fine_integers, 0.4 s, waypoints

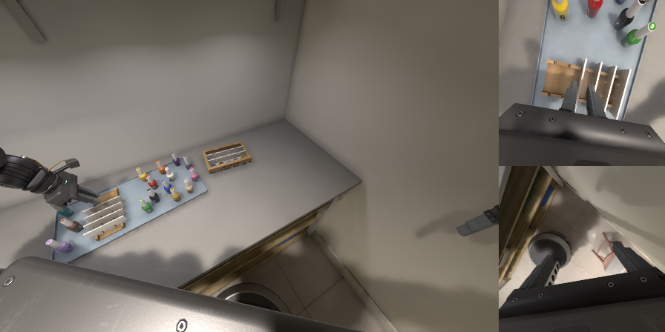R 364 -519 229, 0 0 -100, 0 -100 0, 110. L 346 628 88, 24 -25 -94, -71 -70 1, 18. Base. Head 10 48. Camera 127 13 619, 66 12 -74, 17 -98 0
36395,-51863,22859,31409,-17,-1,11000,34612,62835,8790,27353,-11431,4788,1809,0,0,0,1753,8335

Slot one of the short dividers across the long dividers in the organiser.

36431,-51827,22870,31406,-18,-3,11000,34750,62914,4510,27356,-11439,4801,1809,12,0,0,1743,8335
